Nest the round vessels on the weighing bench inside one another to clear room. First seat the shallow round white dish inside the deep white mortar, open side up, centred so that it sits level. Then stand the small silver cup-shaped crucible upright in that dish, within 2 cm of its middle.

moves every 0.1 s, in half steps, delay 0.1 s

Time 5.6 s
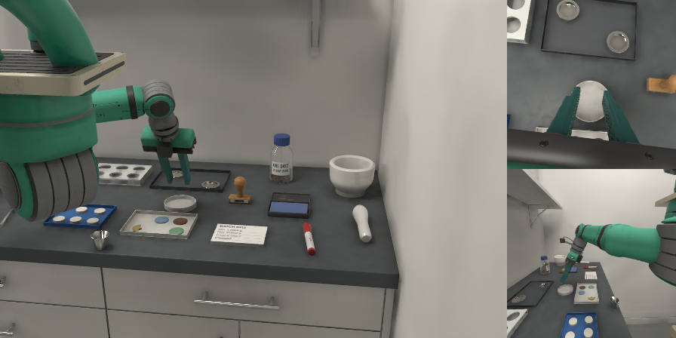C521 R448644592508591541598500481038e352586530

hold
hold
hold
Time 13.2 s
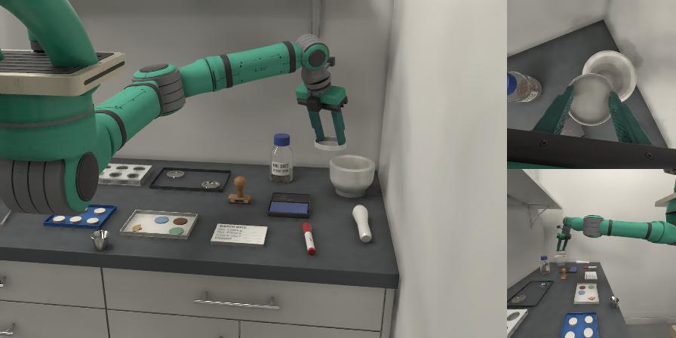C521 R556621610527591531576499435059e449571549

R560536517
R532536514
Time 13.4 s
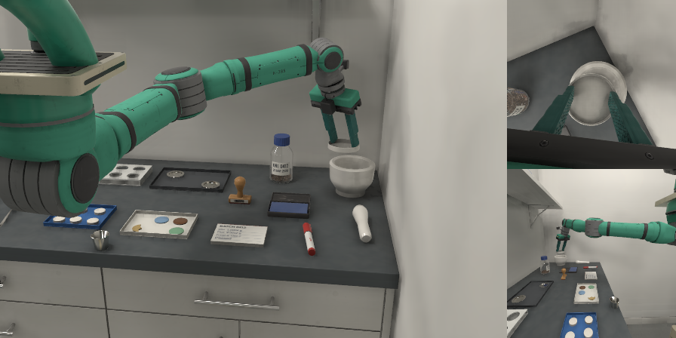C521 R565624613528591530575499434059e461572545

R515530507
R503516505
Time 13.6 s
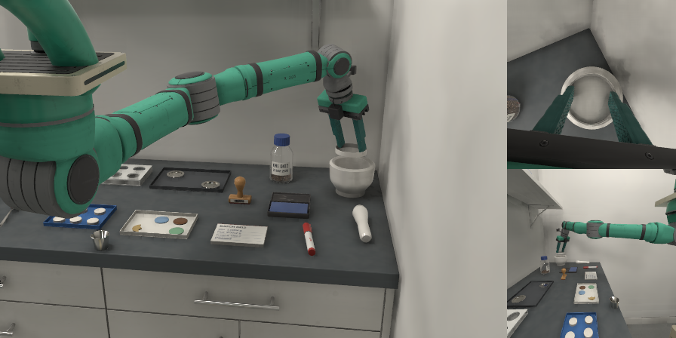C521 R569628614528591531575500434059e466574543

R502506502
hold
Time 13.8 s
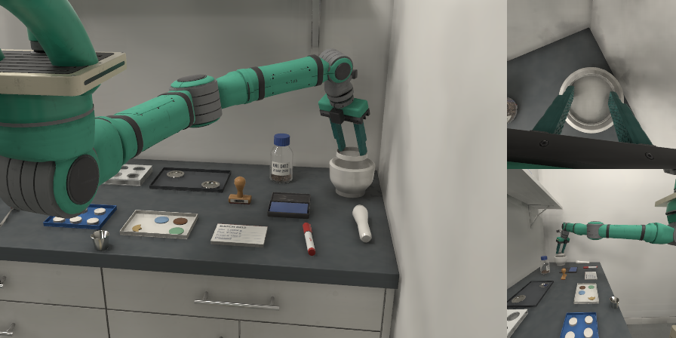C521 R570630614528591531575500434059e467575543

hold
hold
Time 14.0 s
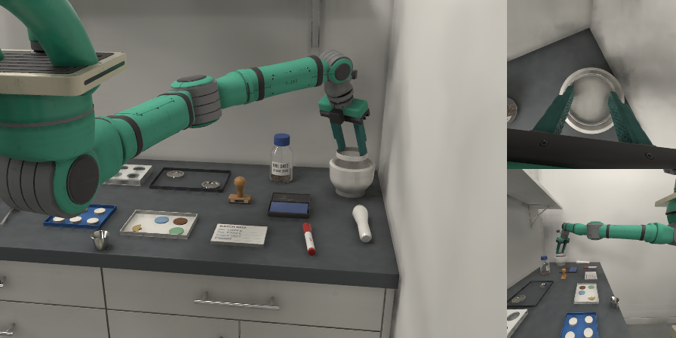C521 R570630615528591532575500434059e467575543

R500516498
R503534496
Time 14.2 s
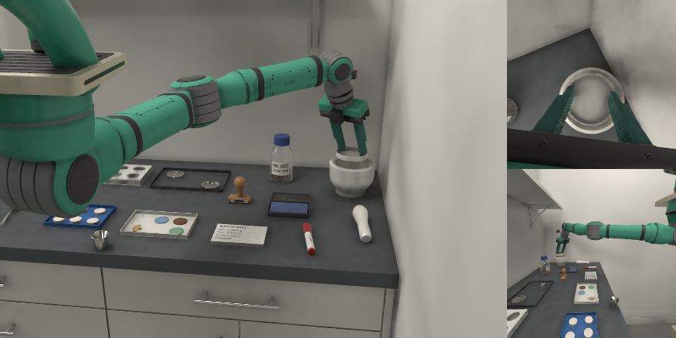C521 R570630615528591532575500434059e467576543

R505544497
R503546496
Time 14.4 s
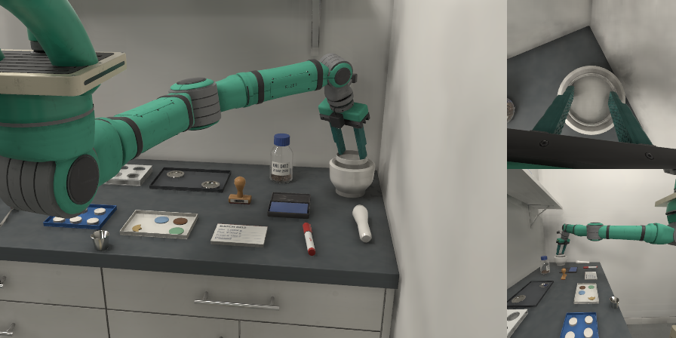C521 R570634614528591532575500434059e466578543

R500544500
R500538502
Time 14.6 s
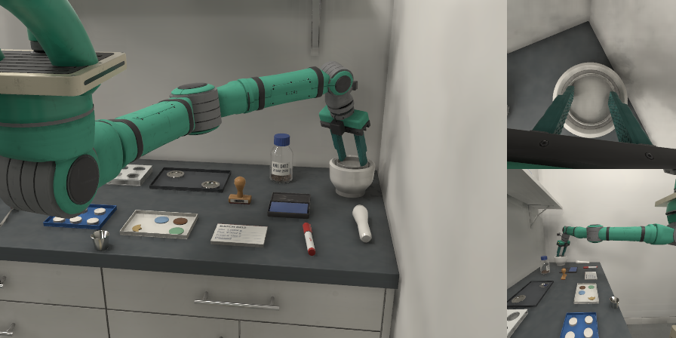C521 R570639614528591532575500434059e467580543

R500532500
R500524500
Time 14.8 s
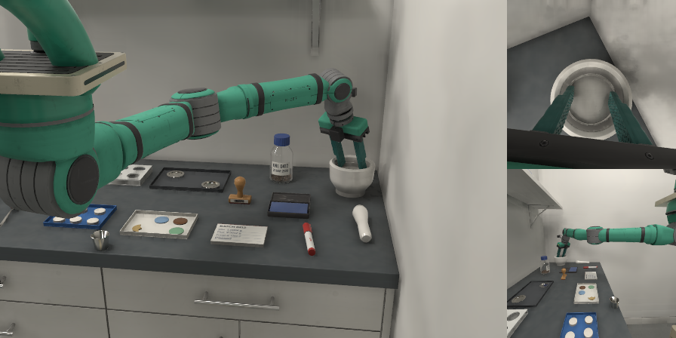C521 R570643614528591532575500434059e466583543

R500516500e498502500
R500512500
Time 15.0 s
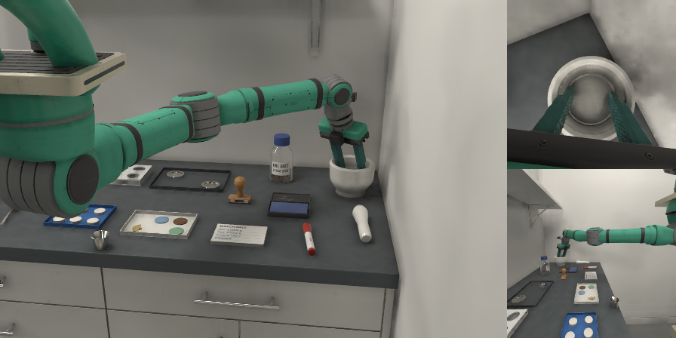C521 R570646614528591532575500434059e466585543

R500506500
hold
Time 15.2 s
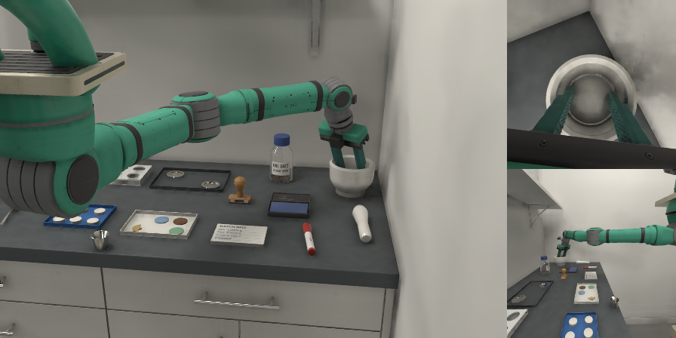C521 R570647614528591532575500434059e466584543

hold
R500504500500500500490
R500504500500500500490
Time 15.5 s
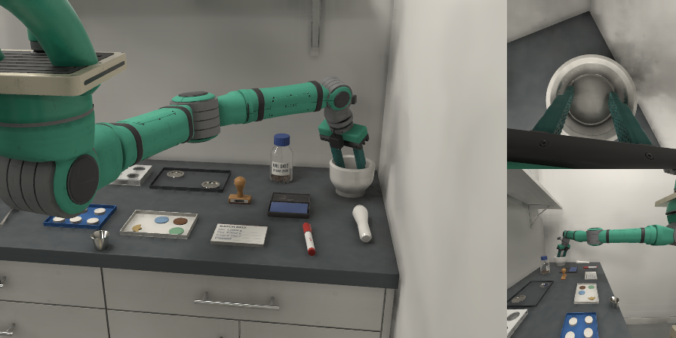C521 R570647614528591532575500434059e466584543

R500504500500500500490
R500500500500500500496
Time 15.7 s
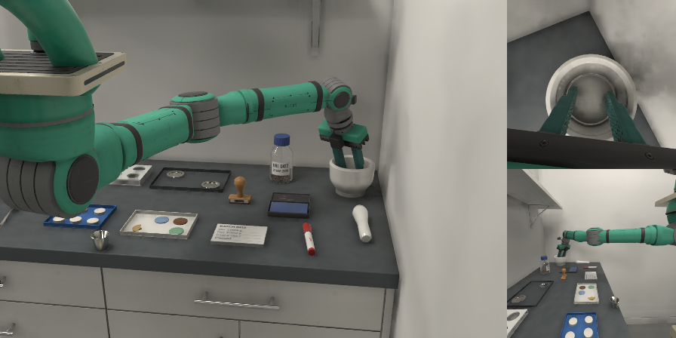C521 R570648614528591532575500434049e466585543

R500488500
R500472500
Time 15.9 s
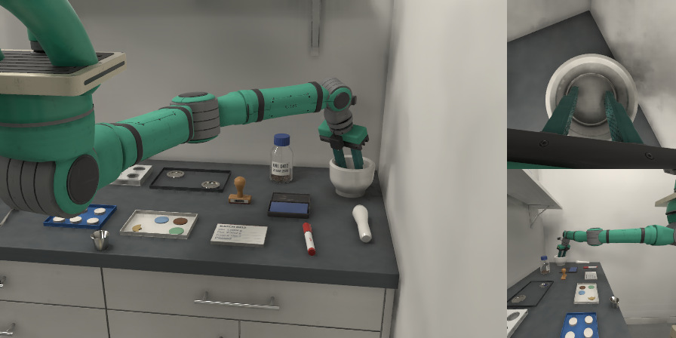C521 R570648614528591532575500434045e466585543

R498446498
R494418497
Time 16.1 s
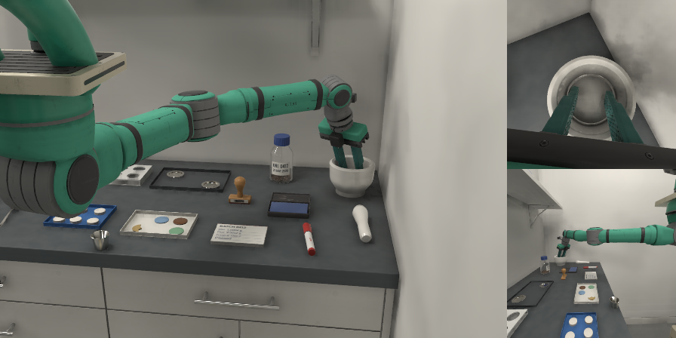C521 R570646614528591532575500434045e466583543

R476412489500498500500
R444434473500494500500e423462531
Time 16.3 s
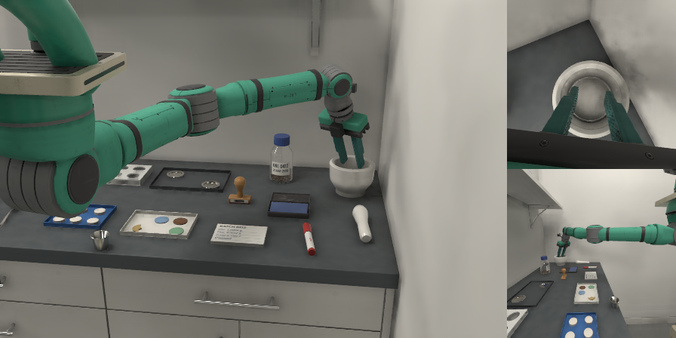C521 R570637614528590532575500434045e465579544

R416462462500488500500e393474539
R400486457500480502500e388488534
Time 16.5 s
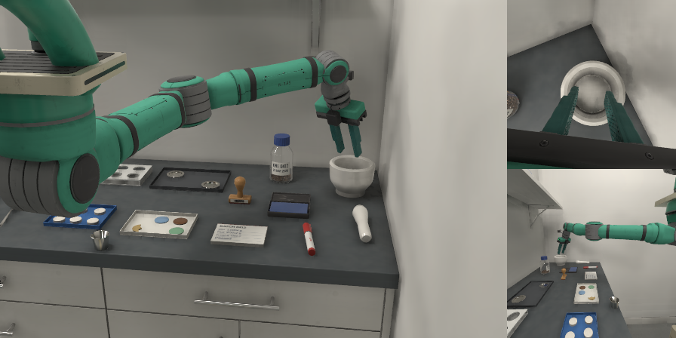C521 R565629611528590533576500435045e458575547

R399504455498474502500e396498525
R397508452498470502500e405498517
